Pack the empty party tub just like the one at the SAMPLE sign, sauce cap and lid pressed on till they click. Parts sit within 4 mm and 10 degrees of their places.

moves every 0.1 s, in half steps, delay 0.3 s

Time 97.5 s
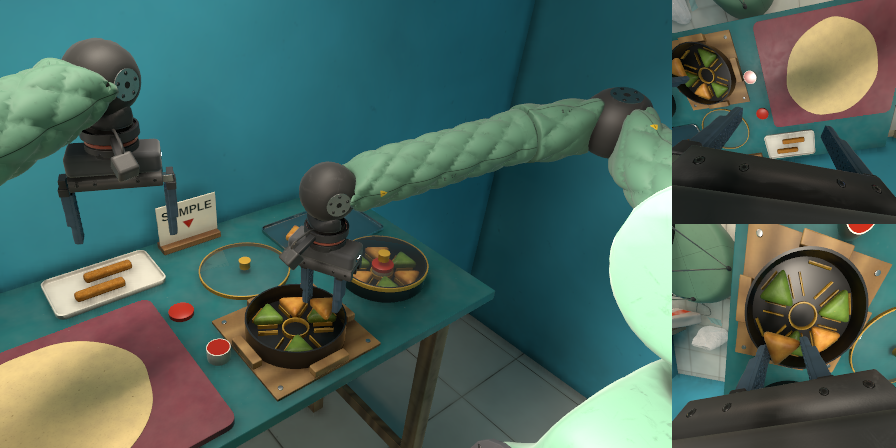C532 R503653433500600501408500540044e623578468 L434607414500600500403500474110e385574300

hold
hold
hold
R502504499
R502514499
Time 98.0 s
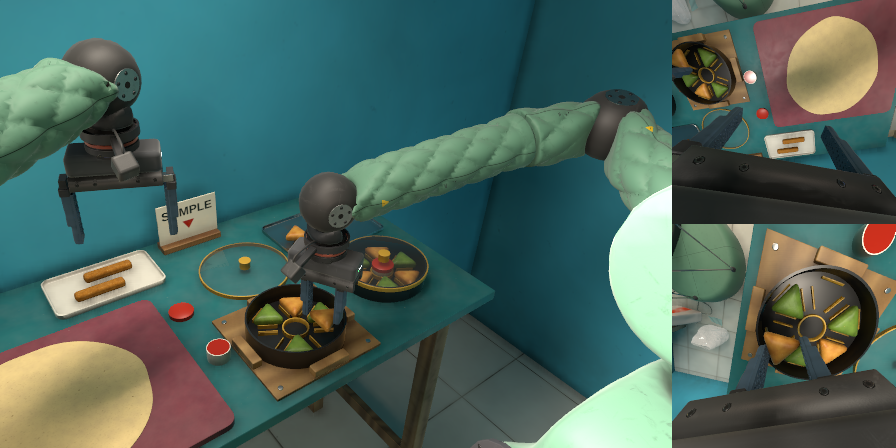C532 R503654429500600500407500537044e621579468 L434607414500600500403500474110e385574300

R502524499e491518503
R502528499e491520503
R502528499e491522503
R502524499e491518502
R502514499
R501508498
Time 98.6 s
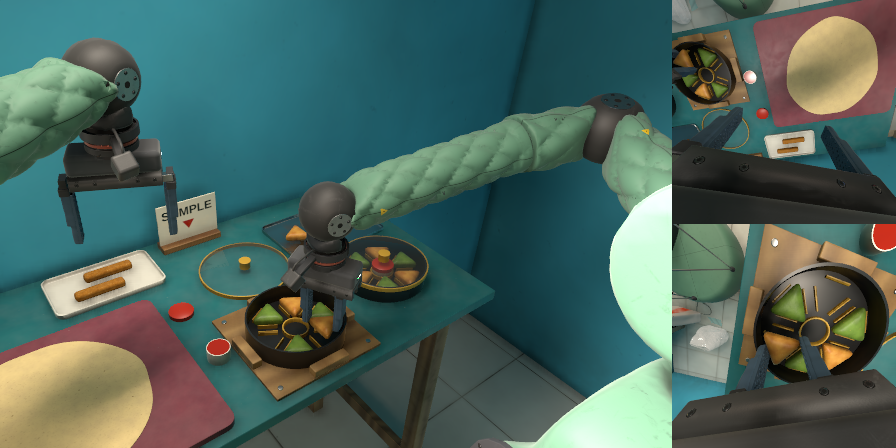C532 R503659429500600500407500537044e621581468 L434607414500600500403500474110e385574300

R501502498
hold
hold
R502498499499500502504
hold
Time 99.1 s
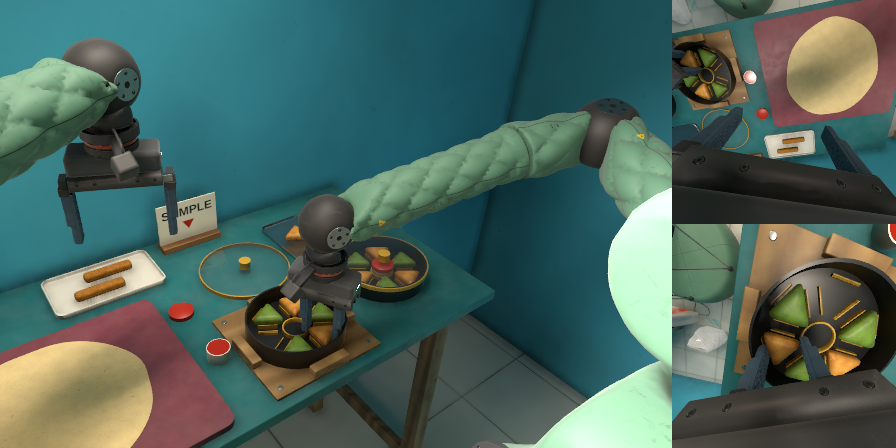C532 R503664429500600500407500537044e620583468 L434607414500600500403500474110e385574300

R502496499500500500500
R502490499
R501480498
R498460499
R496446507
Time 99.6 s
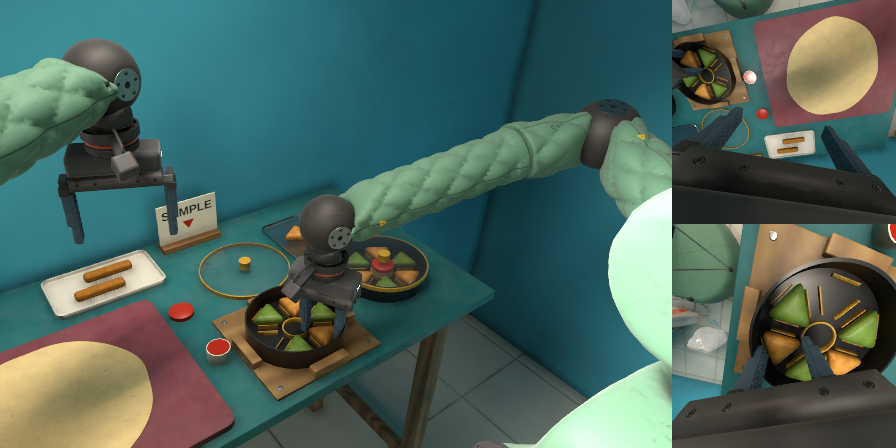C532 R503663429500600500407500537048e621583468 L434607414500600500403500474110e385574300

R494450534
R491466564
R489484584500498500500
R487496598e499514504
R486502600e497514503
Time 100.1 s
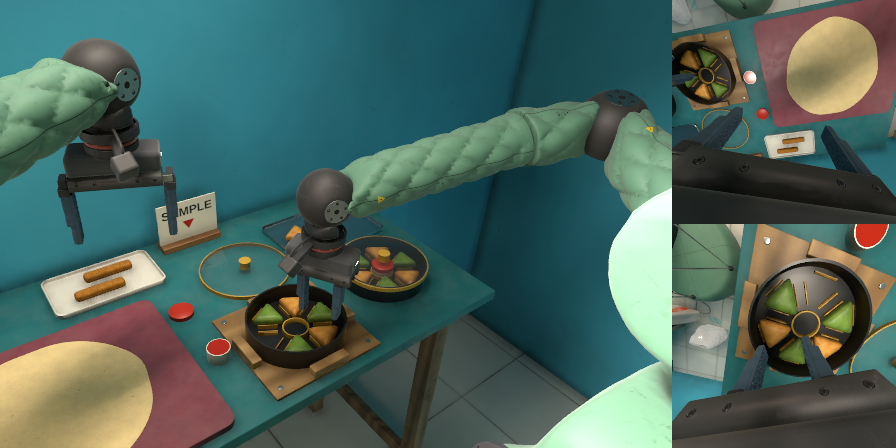C532 R501654434500600500407500537048e621579468 L434607414500600500403500474110e385574300

R487500598
R487500598
R486500600502498501500
R488502603
R488502603
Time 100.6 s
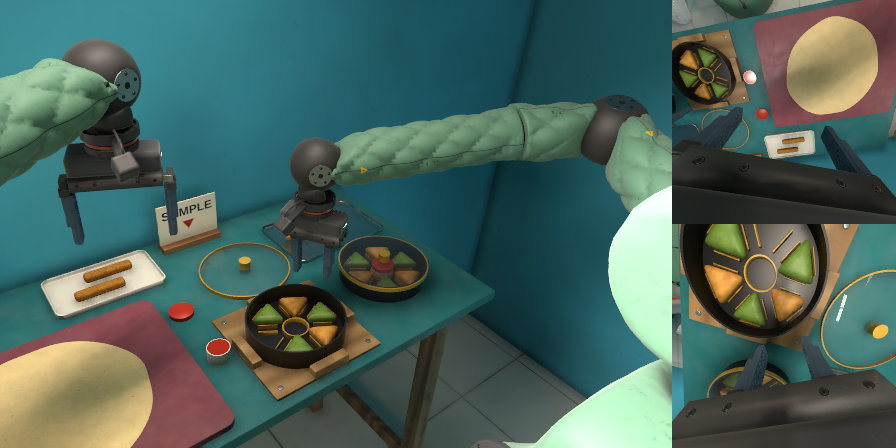C532 R497653460500600499407500536048e623581468 L434607414500600500403500474110e385574300

R488500603e466522500
R486500600e461518499
R488500597502498501500e457520497
R489500593e455526497
R491500572e459524496
